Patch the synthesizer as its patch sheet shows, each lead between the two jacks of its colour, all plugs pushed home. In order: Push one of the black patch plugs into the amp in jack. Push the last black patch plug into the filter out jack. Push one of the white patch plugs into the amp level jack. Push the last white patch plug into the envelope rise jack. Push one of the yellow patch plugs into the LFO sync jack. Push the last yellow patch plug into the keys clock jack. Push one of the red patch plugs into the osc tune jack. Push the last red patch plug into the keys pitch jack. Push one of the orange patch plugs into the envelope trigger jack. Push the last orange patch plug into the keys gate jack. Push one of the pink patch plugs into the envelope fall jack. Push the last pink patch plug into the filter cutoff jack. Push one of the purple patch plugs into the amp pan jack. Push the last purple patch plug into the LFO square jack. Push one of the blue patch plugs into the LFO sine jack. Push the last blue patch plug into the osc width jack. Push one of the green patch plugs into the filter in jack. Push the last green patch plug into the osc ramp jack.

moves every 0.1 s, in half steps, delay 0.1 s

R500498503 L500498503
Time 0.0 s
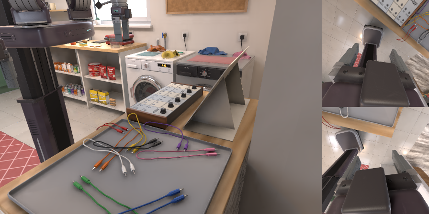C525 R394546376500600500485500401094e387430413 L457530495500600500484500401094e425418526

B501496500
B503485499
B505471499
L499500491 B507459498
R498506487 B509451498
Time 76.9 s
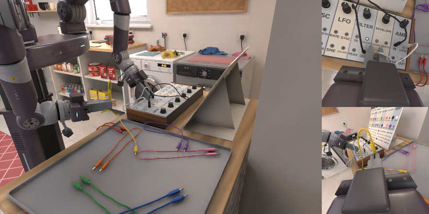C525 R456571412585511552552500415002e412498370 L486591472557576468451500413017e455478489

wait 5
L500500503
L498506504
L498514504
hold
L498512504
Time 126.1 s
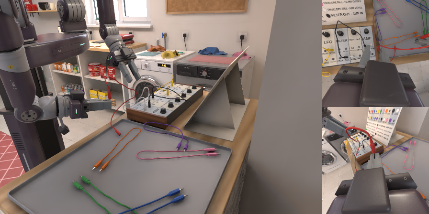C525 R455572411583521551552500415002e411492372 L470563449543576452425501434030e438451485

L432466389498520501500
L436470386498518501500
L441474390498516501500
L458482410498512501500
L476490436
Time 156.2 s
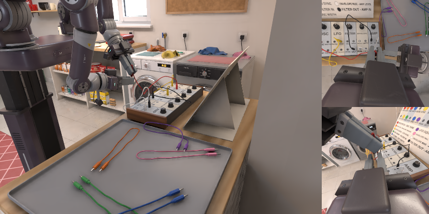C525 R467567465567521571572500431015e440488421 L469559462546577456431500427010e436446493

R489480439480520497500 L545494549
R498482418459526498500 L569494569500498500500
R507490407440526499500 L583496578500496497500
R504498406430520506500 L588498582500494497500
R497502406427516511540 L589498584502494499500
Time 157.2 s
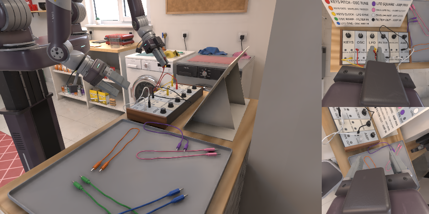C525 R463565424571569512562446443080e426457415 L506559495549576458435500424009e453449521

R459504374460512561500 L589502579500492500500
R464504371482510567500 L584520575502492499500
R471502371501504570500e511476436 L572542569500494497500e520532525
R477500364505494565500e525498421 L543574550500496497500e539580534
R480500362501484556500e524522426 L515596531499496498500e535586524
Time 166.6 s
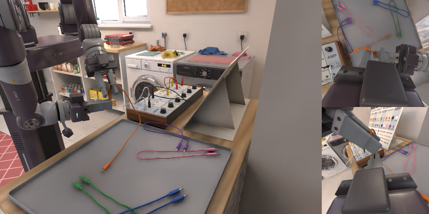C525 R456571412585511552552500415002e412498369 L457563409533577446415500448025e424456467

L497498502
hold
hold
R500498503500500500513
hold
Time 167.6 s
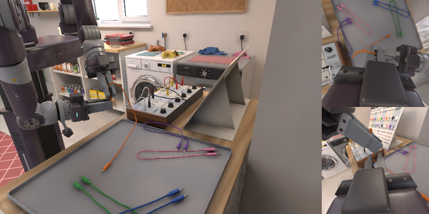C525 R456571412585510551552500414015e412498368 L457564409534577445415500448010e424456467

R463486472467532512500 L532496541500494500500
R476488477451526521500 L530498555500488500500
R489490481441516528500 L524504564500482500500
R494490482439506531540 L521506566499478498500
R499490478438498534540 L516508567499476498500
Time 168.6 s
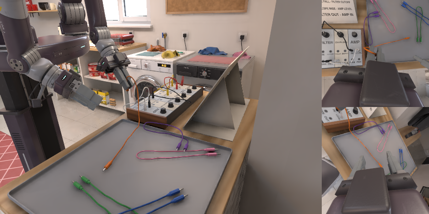C525 R449566399574567502552445434065e413460388 L469566437548576457433500426010e431454475

R515482470456488551500e525422593 L512508568500472500500e507502503
R517480466466494559500 L512510568502474499500e510506510
R519478469488494563500 L513510567502474499500
R519476474508490563500 L513508567499476498500
R518476470510480562500 L513506567500478500500
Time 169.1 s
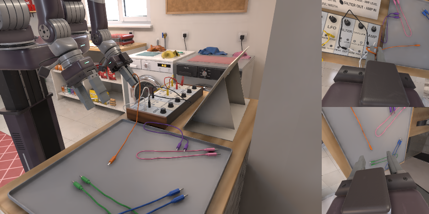C525 R453562391537591484581459458065e418442407 L472568454557576469453500412010e434455478

R516478467505468555500 L512506565500480500500
R515482472499470540500 L508506553502486499500
R509486481496478525500 L504504536500492497500
R503490490495488513500 L500500520500496500500
R500494497 L497498507500498500500
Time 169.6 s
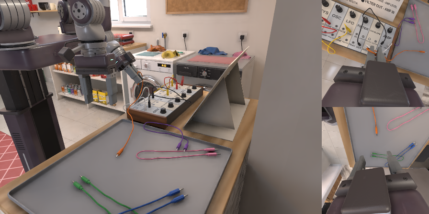C525 R457558385500600491597498476065e424441406 L476570468561576478466500406010e438457482

R500498500
hold
hold
hold
R508520514500494500461
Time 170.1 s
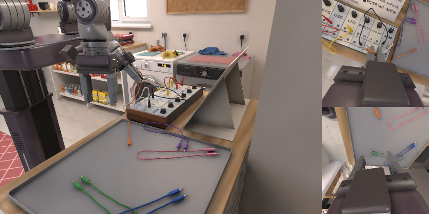C525 R457558384498599490598500478065e425441406 L476570468562576478467500406010e438457482

R516546526500488500500
R523568533500482500500
R528576536499480498500
R528580539500476497500
R528580539500474497500
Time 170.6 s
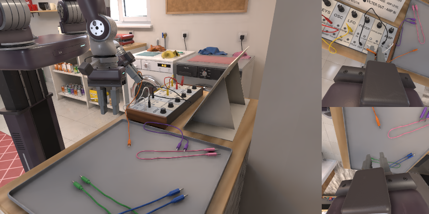C525 R461568388498599490599501488026e434451407 L476570468562576478467500406010e438457482

R528580539500474497500
R527576537500478500500
R522560531500484500500
R515540521500490497500
R507520513
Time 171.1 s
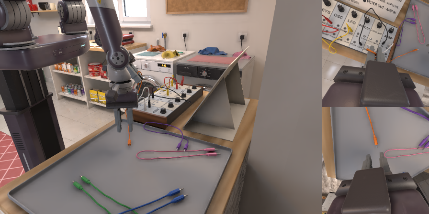C525 R469590398500599489600501509026e445468411 L476570468562576478467500406010e438457482

hold
R498498501
hold
R500500500500500500489
R500516493
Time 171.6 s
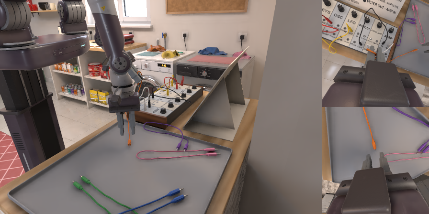C525 R470593399502599490599500511026e445470411 L476570468562576478467500406010e438457482

R500534486
R500540483500502500500
R500538486
R499532491
R498524497
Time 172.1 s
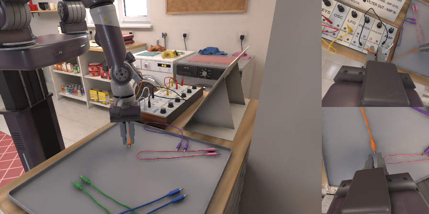C525 R470601396501600490599500510015e447478408 L476570468562576478467500406010e438457482

R500514500
R500508500
hold
hold
hold
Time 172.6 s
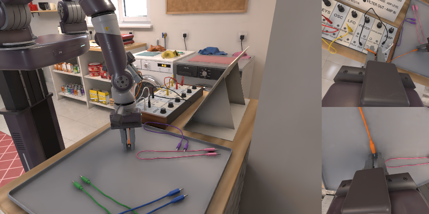C525 R470605395501599490599500510015e448482408 L476570468562576478467500406010e438457482

R497498502499500498485
hold
R498498504500500500500
hold
hold
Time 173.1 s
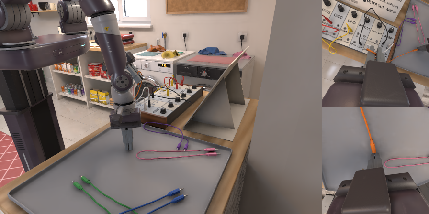C525 R470605395501599490599500510002e448482408 L476570468562576478467500406010e438457482

hold
R495460511500498500500 L510496500
R494424519500500500500 L523494498
R493410525508520497500 L535492497
R489416530514542492500 L541490495
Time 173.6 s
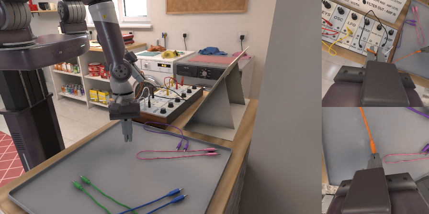C525 R470598397502599490599499511002e446475409 L478570468562576478467500406010e439456483

R490424537514548478500 L543490491
R490432544507542465500 L541490492
R487442551509524457500 L535492494
R484452560512504455500 L530496498
R486460569521496453500 L529502496
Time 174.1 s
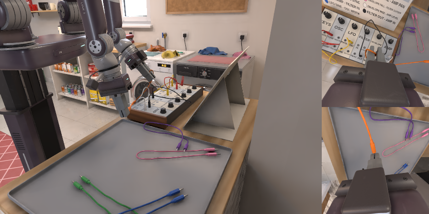C525 R468578408526596496594473478002e438456413 L490568466562576478467500406010e443456486

R486466569537500452500 L531512495
R484470573552506453500 L529522496
R484474573564510459500 L519532499
R485476568572514466500 L505538504
R484480563575514471500 L495542506
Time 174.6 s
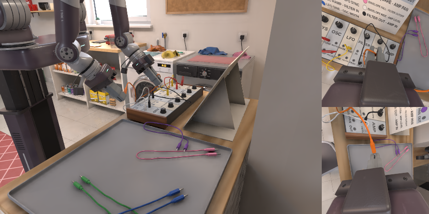C525 R464571425561575526577452458002e435457408 L496574465561576478467500406010e447461486

R484482560576510475500e512598427 L490540507
R484484560576506480500 L492530506
R484486560578502481500 L493520505
R481490563578496486500
R481492563572490490500
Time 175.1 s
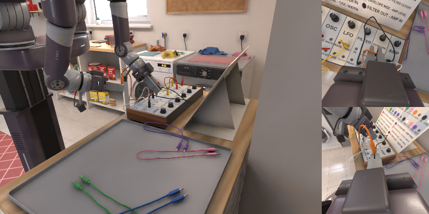C525 R461567440574534558566478428002e438481393 L495582466562576478467500406010e450469484

R482496557551486496500
R484500546530486498500
R490500527514492500500
hold
hold
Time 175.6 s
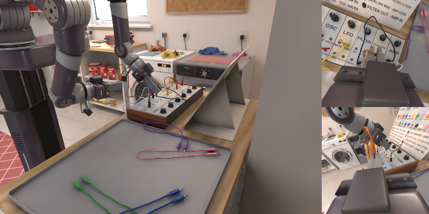C525 R458567450569510572572500431002e440499394 L495582466562576478467500406010e450470484

hold
hold
L500502503
L502512506
L503522508
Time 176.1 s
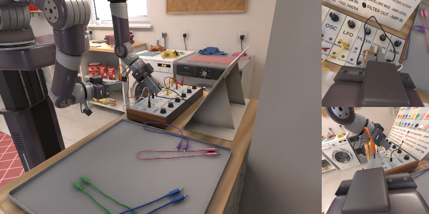C525 R458567450569510572572500431002e440499394 L495583466562576478467500406010e450470484

L500524507
L501520504
L498518504
L498518501
hold
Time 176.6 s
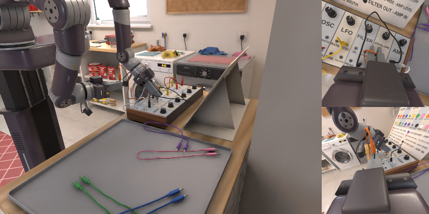C525 R458567450569510572572500431002e440499394 L496589467562576478467500406010e453475484

hold
R500500503 L498502501
L498502501
hold
L498500501
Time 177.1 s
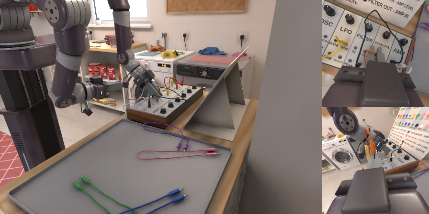C525 R458567450569510572572500431002e441499394 L496590467562576478467500406010e453477484

L498508501
L498516501
L498522501
L497524502
hold
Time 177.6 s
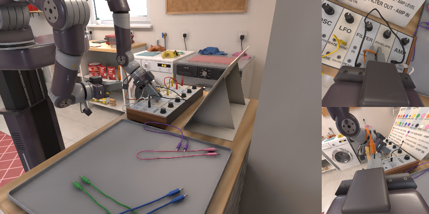C525 R458567451569510572572500431002e441499394 L496591467562575478467500406010e453479484

L497514502
L497504502
L497496502
L497494502
hold
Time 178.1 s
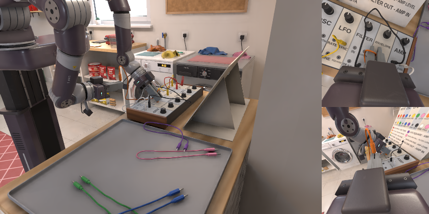C525 R459568450569511572572500431002e441499394 L496592467561576478467500406010e453479484

hold
hold
L497502502
L497510502
L497512502
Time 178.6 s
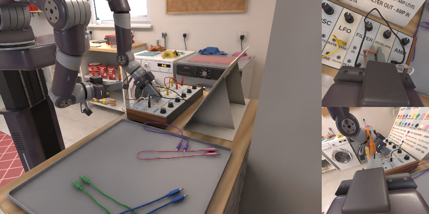C525 R458567450569510572572500431002e441499394 L496591467562575478467500406010e453479484

L497510502
L497506502
L497502502500500503510
L497500502501500502508
L498498501500500500500
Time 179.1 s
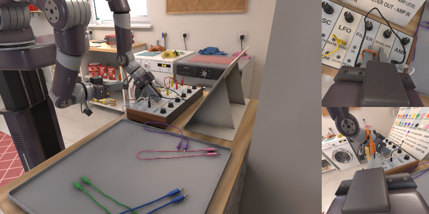C525 R458568450569510572572500431002e441499394 L496592467562576478467500406019e453479484

L498496501
hold
hold
L495494503
L477472509
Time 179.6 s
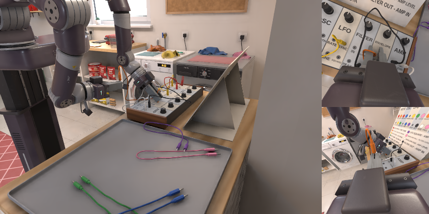C525 R458567450569510572572500431002e441499394 L496592466562576478467500406018e453479484

L454448515500502500500
L436426517500508500500
L422416512500516500500
L413414499500524500500
L409416486500530500512
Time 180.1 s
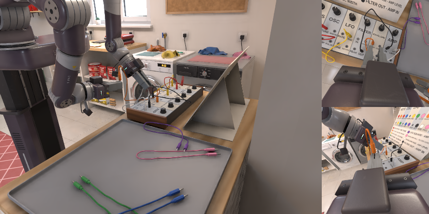C525 R458567450569510572572500431002e441499394 L482575469560576474459500409018e446464485

L407420476501532502500
L407424466501534502500
L409426455501532502500
L418432448500528503500
L449456446498518501500
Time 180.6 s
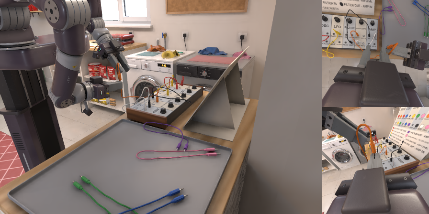C525 R458567450569510572572500431002e441499394 L458555461550576459436501423030e428444488

L479480451498510501500
L497494468
hold
L498498501
hold
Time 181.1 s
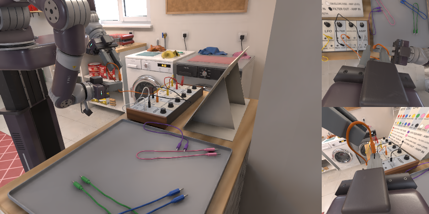C525 R458567450569510572572500431002e441499394 L455551452547577456431500427030e420439487

hold
hold
hold
hold
hold
hold
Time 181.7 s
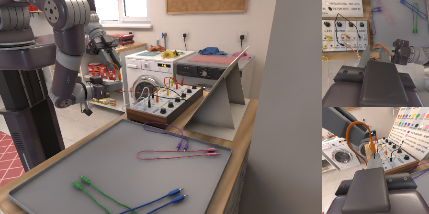C525 R458567450569510572572500431002e441499394 L454551452547577456431500427030e420439487

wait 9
L515522490500500500495
L530542476
L528540477
L515522487
L505508497
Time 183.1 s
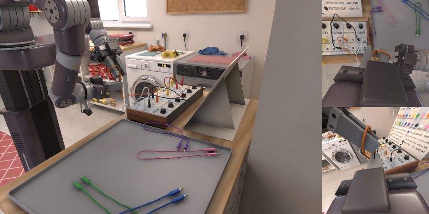C525 R458567450569510572572500431002e441499394 L459558448546577456431500427025e425445483

L500500503499500498475
L498498504
hold
hold
R498498501500498500513
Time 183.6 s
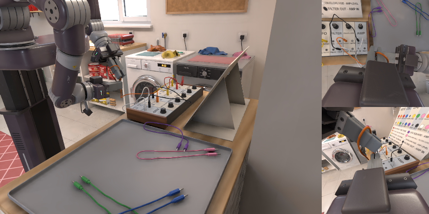C525 R458567450569510572572500431002e441499395 L460559448547576455431500427009e426446482

hold
hold
hold
R498498497498504501500 L501498504
R494492475500518507500 L512496516
R488486449502534516500 L525494531
